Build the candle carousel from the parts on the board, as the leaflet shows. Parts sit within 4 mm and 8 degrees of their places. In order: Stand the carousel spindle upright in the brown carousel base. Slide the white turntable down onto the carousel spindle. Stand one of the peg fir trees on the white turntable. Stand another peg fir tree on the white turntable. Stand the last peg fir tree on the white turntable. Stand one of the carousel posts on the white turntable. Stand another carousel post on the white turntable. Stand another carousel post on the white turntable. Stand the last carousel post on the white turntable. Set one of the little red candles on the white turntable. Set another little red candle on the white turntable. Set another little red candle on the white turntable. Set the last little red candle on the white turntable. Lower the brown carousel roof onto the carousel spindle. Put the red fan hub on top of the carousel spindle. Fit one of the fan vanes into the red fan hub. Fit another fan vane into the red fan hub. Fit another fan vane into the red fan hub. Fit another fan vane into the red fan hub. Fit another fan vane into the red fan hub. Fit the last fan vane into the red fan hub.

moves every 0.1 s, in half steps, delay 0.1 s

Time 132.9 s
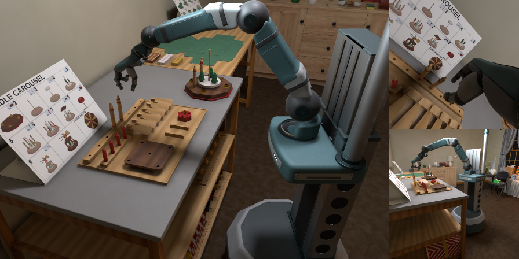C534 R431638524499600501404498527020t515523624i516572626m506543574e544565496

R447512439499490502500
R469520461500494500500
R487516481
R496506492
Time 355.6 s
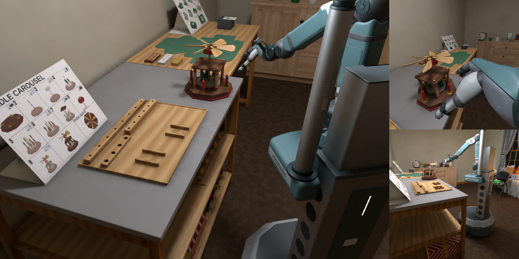C534 R551627568433570524520486597072t516488623i515606624m506543574e618548463

R472462509504482476500
R467480509505478472500
R465490508506476470500
R465494508505476472500
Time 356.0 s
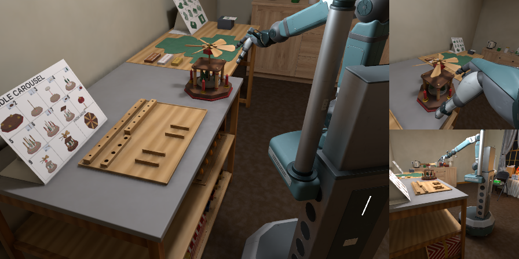C534 R546620569444581517503481598072t516488623i515606624m506543574e618548462

R465496508505476472500
R465494508505474472500
R465494508507474473500
R465494508506474475500
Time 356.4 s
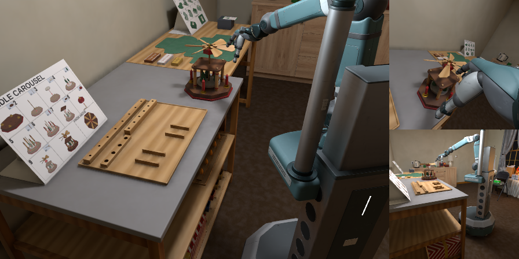C534 R540619570458590512483479596072t516488623i515606624m506543574e615549468

R465496508506474475500
R467496506506474475500
R467498506506474475500
R467502506506474477500
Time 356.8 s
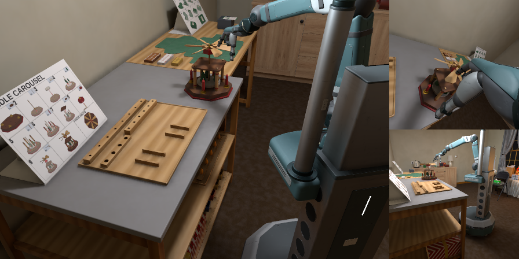C534 R532618572477597510457481588072t516488623i515606624m506543574e610549474

R469516505505476479500
R474530502505478482500
R484546501504486488500
R497552500502494494500
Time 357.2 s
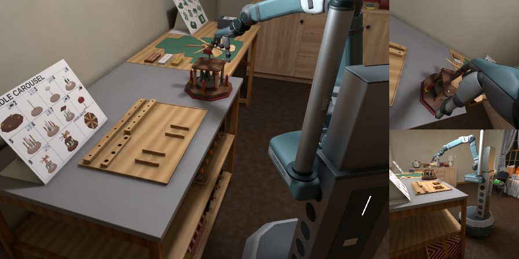C534 R527623573490599511440486579072t516488623i515606624m506543574e605551479

R516536501501500498500
R533512501500506500500
R539500503500508500500
R537498506500508500500
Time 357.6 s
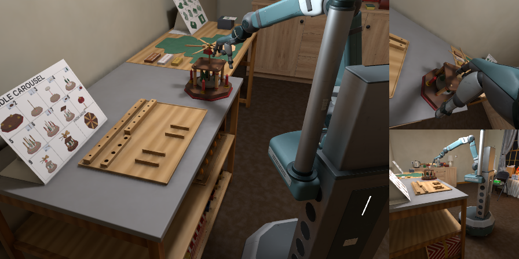C534 R531629574492599511441486580072t516488623i515606624m506543574e604551481

R530502509500506500500
R521500508500504500500
hold
hold
